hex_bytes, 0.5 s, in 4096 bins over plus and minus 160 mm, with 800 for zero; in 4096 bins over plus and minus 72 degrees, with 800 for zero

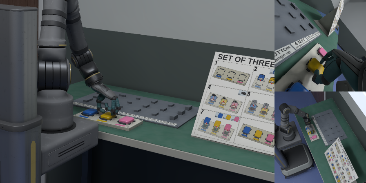R -75 485 1528, 0 100 1, 88 1 -47, 13, tips 14 21 93, 14 58 94, 5 37 62. Base. Camera 503, 1 25 97, 100 -6 0

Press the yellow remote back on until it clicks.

7FC7FC784800800800E1E8008337D480E79D7CC800800800800800800
